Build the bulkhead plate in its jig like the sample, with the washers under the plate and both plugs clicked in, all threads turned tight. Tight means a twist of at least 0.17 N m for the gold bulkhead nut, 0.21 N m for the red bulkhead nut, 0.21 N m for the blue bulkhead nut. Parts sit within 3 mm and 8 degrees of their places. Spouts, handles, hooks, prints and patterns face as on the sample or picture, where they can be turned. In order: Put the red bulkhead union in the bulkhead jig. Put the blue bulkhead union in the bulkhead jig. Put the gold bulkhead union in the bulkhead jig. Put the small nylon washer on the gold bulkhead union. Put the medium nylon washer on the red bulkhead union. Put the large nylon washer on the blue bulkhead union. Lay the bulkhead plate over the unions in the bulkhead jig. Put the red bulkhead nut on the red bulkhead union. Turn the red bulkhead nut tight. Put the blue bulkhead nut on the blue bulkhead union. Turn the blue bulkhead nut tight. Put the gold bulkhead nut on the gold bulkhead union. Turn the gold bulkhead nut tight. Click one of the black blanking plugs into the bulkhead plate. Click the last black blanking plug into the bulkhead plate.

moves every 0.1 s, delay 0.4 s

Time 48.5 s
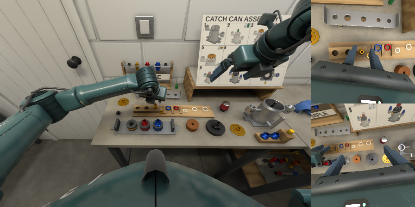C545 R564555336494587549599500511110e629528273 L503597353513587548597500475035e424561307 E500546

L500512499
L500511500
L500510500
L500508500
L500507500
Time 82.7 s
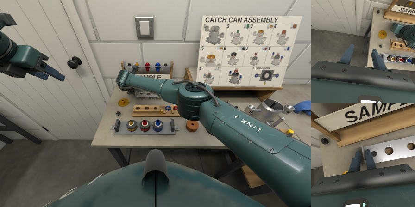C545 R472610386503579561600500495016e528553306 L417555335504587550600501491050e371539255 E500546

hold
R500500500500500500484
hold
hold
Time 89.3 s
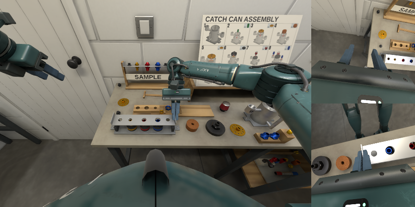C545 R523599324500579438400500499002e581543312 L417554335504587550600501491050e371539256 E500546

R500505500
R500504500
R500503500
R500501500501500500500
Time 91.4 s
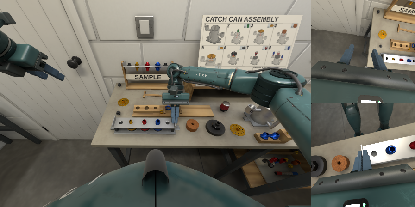C545 R523604324500579439400499499002e581546312 L417554335504587550600501491050e371539256 E500546

hold
hold
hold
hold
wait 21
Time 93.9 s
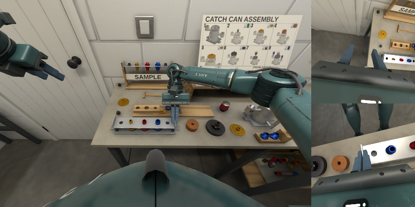C545 R523604324500579439400499499002e581546312 L417554335504587550600501491050e371539256 E500546

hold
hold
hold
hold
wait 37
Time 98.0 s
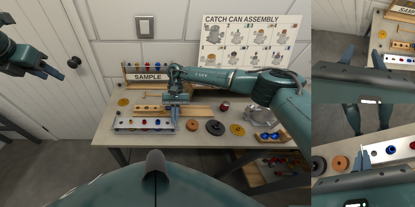C545 R523604324500579439400499499002e581546312 L417554335504587550600501491050e371539256 E500546

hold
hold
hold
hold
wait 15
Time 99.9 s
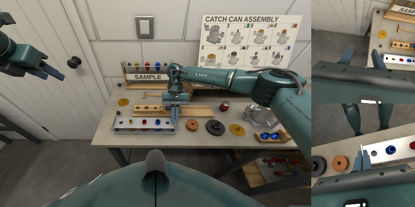C545 R523604324500579439400499499002e581546312 L417554335504587550600501491050e371539256 E500546

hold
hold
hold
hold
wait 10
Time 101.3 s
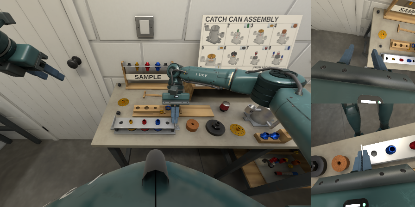C545 R523604324500579439400499499002e581546312 L417554335504587550600501491050e371539256 E500546

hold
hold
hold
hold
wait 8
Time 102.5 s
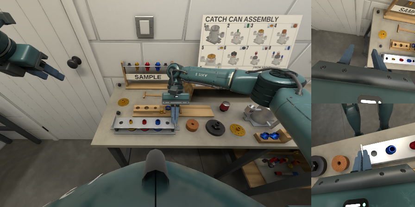C545 R523604324500579439400499499002e581546312 L417554335504587550600501491050e371539256 E500546

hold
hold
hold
R500502500500500500514
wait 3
R499500500
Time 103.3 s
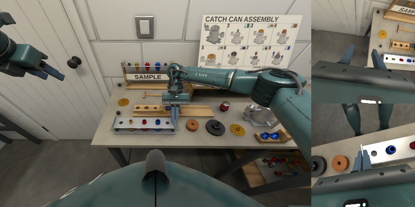C545 R523604324500579439400499499002e581546312 L417554335504587550600501491050e371539256 E500546

R499494500
R500486500
R501484502501502500500
R500486504502505500500
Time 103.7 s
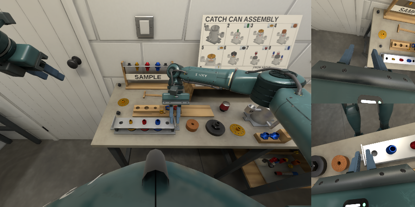C545 R523605324500579438400499499016e580547312 L417554335504587550600501491050e371539256 E500546

R500491507504509500500
R500495509507514499525
R500499513509520498500e518490494
R501501517511525497500
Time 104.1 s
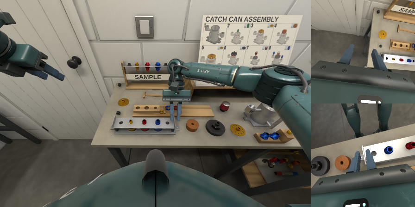C545 R523600325499580439400500501016e582544312 L417554335504587550600501491050e371539256 E500546

R502502523512528496500
R504504527513531494500
R505506528512531492500
R506508529511532491500
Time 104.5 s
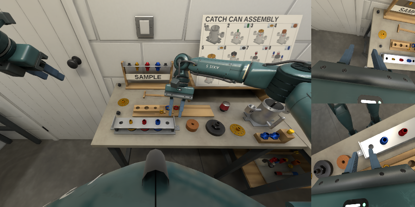C545 R523598329487586450403500525035e587541310 L417554335504587550600501491050e371539256 E500546

R507509528510532490500
R508510527509532488500
R506510522507530488500
R505509517506527489500
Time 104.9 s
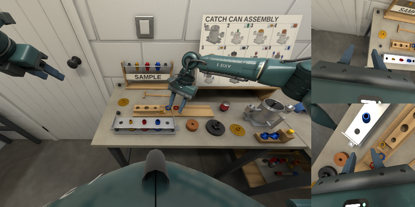C545 R524600341479595475424500565041e594537308 L417554335504587550600501491050e371539256 E500546

R505507511504522491500e488492505
R504506506503518492500
R502505503501512494500
R501505502500507497500
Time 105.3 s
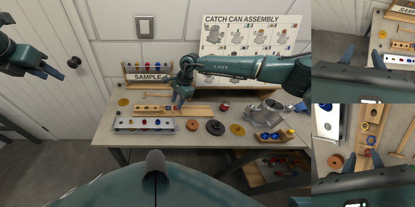C545 R527604351489599495461500592041e592535308 L417554335504587550600501491050e371539256 E500546

R501504501500504499500
hold
hold
hold
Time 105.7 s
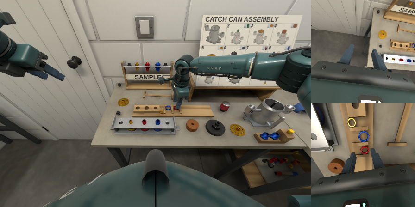C545 R528607354499600500484500599041e587532310 L417554335504587550600501491050e371539256 E500546

hold
R500505502500499499493
R500510504
R500512503
R501510501
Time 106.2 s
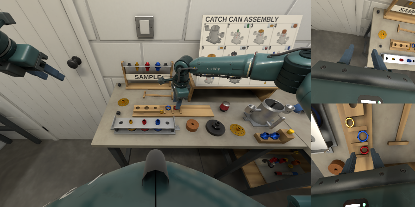C545 R528607354499600500486500599041e587533310 L417554335504587550600501491050e371539256 E500546

R501508500500499500500
R500507500
R500505500
R500504500
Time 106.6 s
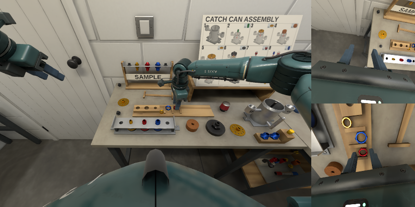C545 R529611355500600500486500599034e585534311 L417554335504587550600501491050e371539256 E500546

hold
hold
R500500500500500500466
hold
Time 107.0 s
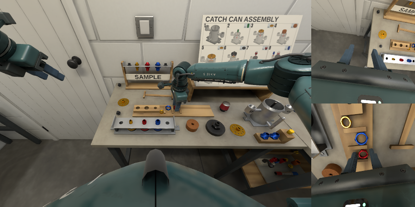C545 R529614355500600500485500599034e585536311 L417554335504587550600501491050e371539256 E500546

hold
hold
hold
hold
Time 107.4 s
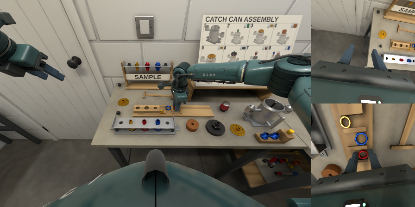C545 R529614355500600500485500599026e585536311 L417554335504587550600501491050e371539256 E500546

R500492500
R499484499
R496481497500496500500
R493482495500490500500
R490485494500483500500
R489487492500476500500
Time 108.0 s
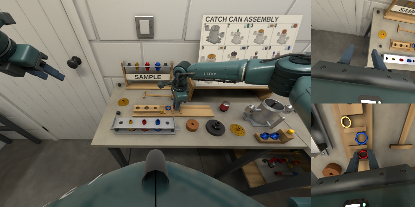C545 R529612355500600500485500599025e585536311 L417554335504587550600501491050e371539256 E500546

R485489489500470500500
R481488487500466500500
R477488484500463499500
R473489481499460499500e486492503
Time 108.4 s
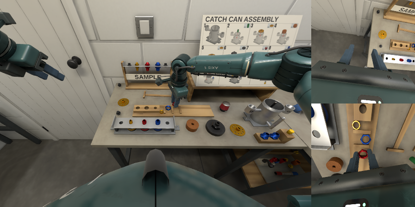C545 R525605353500600500466500594025e585532311 L417554335504587550600501491050e371539256 E500546

R470491479499458500500
R470493479500459500500
R470494479500459500500
R470495479500459500500
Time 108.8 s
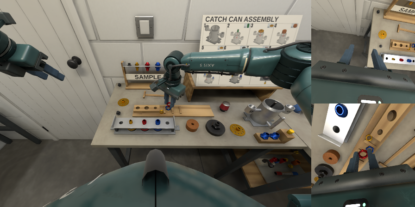C545 R517600347501600501423500564025e583530311 L417554335504587550600501491050e371539256 E500546

R471496479500459500500
R473498480500459500500
R477499483499461500500
R480501486499463500500
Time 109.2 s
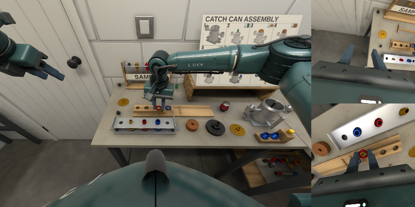C545 R504597337500600501400500507025e575528313 L417554335504587550600501491050e371539256 E500546

R485501490500468500500
R489501493500472500500e491498500
R493502496500477500500e494498500
R496502497500482500500
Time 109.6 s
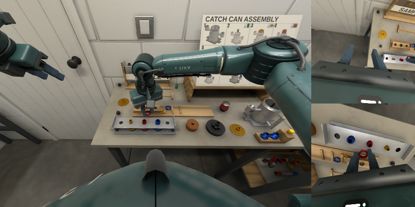C545 R493596329500600500414500449025e567529314 L417554335504587550600501491050e371539256 E500546

R497502498500488500500
R498502499500492500500
hold
hold
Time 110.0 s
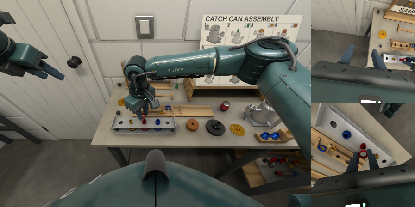C545 R489596326500600500440500420025e562529315 L417554336504587550600501491050e371539256 E500546

R500500500
hold
R501501499
R504506498
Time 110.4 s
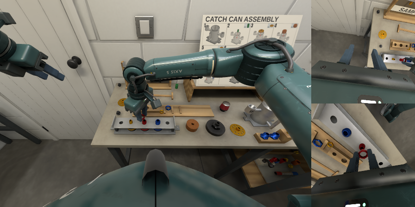C545 R488597326500600500448500414025e562530315 L417554335504587550600501491050e371539256 E500546

R507512498
R506512499
R503510500
R500508500
R499507500
R500505500
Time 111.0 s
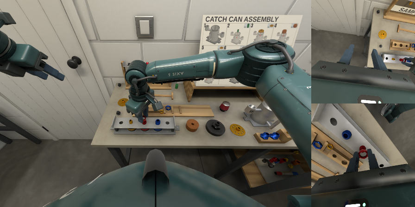C545 R489600325500600500448500415025e563531315 L417554335504587550600501491050e371539256 E500546

R500503500
R500502500
hold
hold
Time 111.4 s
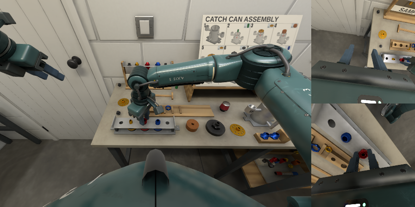C545 R490603325500600500448500415025e563533315 L417554335504587550600501491050e371539256 E500546

R500502500500510500500
R500501500500523500500
R499501500500538500500
R499501500500550500500
R499501500500556500500
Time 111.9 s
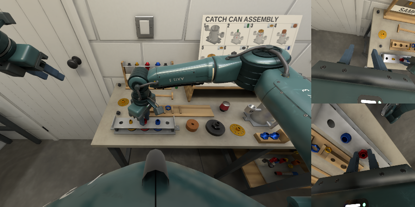C545 R490604325500600500448500415025e563534315 L417554336504587550600501491050e371539256 E500546

R499501500501556500500
R499501500501556500500
R500501500500556501500e498496500
R500501500500557501500
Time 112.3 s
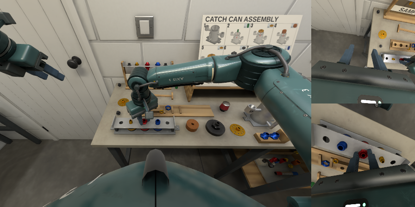C545 R490604325500600500412500452025e563533315 L417554335504587550600501491050e371539256 E500546

R499501500500556500500
R499501500500556500500
R500501500500556500500
R500501500500556501500
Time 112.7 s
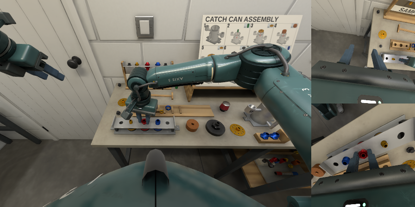C545 R490604325500600500406500533025e563532315 L417554335504587550600501491050e371539256 E500546

R500501500500555501500e497496500
R500501500499556500500
R500501500499556500500
R500501500500556501500
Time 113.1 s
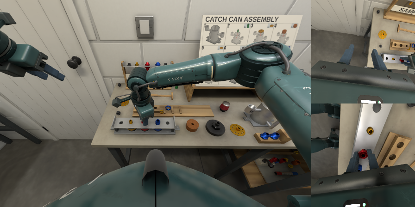C545 R489604325500600501461499592025e562531315 L417554335504587550600501491050e371539256 E500546

R500501500500556501500
R500501500499556501500e499493499
R500501499499556500500
R500501499500556500500
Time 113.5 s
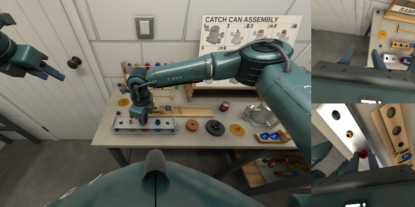C545 R489604325500600501542499591025e561530315 L417554335504587550600501491050e371539256 E500546

R500501499500555501500
R500501499500556501500
R500501499500556501500
R499501499500556501500
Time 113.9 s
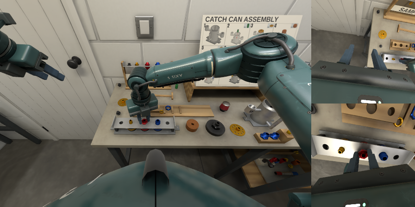C545 R490604326500600500596500529025e561527314 L417554335504587550600501491050e371539256 E500546

R499501499500554501500
R499501499500544501500
R499501500500531501500
R499501500500516501500
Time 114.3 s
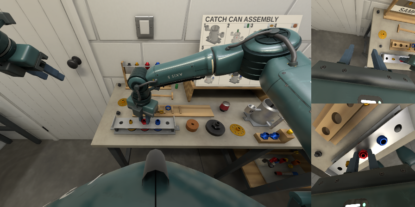C545 R490604326500600501586500449025e560525314 L417554335504587550600501491050e371539256 E500546

hold
R499501500500501500500
hold
hold
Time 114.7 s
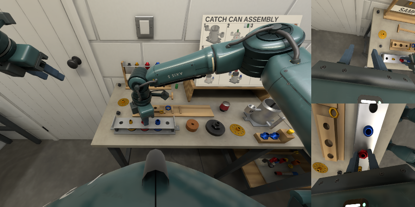C545 R490604325500600501538500407025e560523314 L417554335504587550600501491050e371539256 E500546

R499501500500499501511
hold
hold
hold
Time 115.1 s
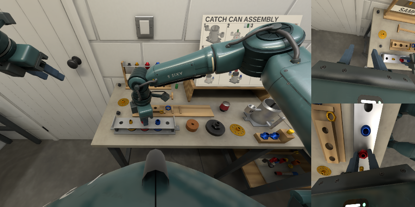C545 R490604325500600500533500405025e560523314 L417554335504587550600501491050e371539256 E500546

R499499500500497500500
R499499500500482500500
R500500501500466499500
R500500501500453499500
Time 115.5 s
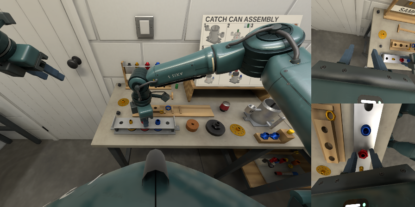C545 R490605325500600500533500406036e560523314 L417554335504587550600501491050e371539256 E500546

R499500500500447500500
R499501500500445500500
R500500500500444500500
R500500500500444500500e502501500
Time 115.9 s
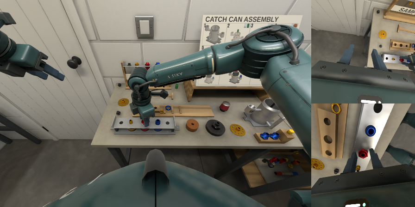C545 R490604325500600500556500417036e560524314 L417554335504587550600501491050e371539256 E500546

R500500500500444500500
R499500499500444500500
R500500499500444500500
R500500500501443500500
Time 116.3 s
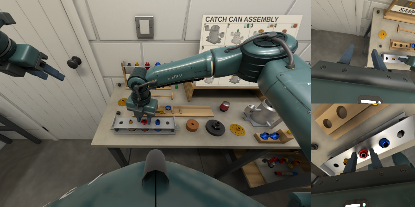C545 R490604325500600500599500484036e561527314 L417554335504587550600501491050e371539256 E500546

R500500500501444500500
R500501499500444499500
R500501499500444499500
R500500500500444500500
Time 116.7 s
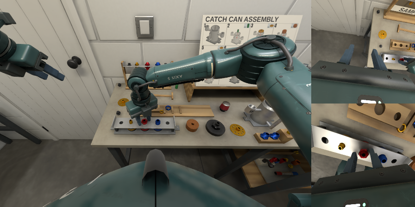C545 R490604325500600500578500562036e561529314 L417554335504587550600501491050e371539256 E500546

R501500500500444500500
R501500500500445499500
R500500500500444499500
R500500500500444500500e500499500
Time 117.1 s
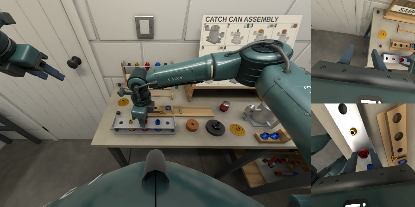C545 R489605325500600501506499600036e562531315 L417554335504587550600501491050e371539256 E500546

R500500500500444500500
R500500500500444500500
R500500500500444499500
R500500500500444499500
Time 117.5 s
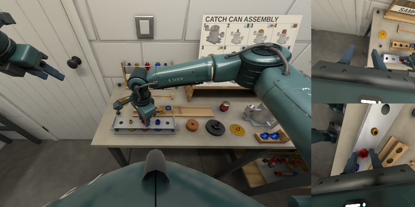C545 R490605325500600501430500571036e562533315 L417554335504587550600501491050e371539256 E500546

R500500500500446500500
R501500500500449500500
R501500500500457499500
R500500500500474499500
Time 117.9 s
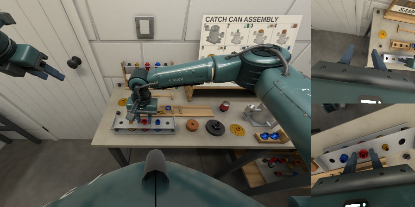C545 R490605325500600501400500495036e563533315 L417554335504587550600501491050e371539256 E500546

R499500500500491500500
hold
hold
R500500500500500500464
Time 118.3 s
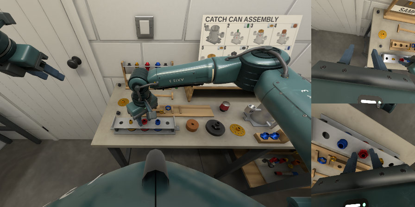C545 R490605325500600501429500430036e563534315 L417554335504587550600501491050e371539256 E500546

hold
hold
hold
R500500500500503500500
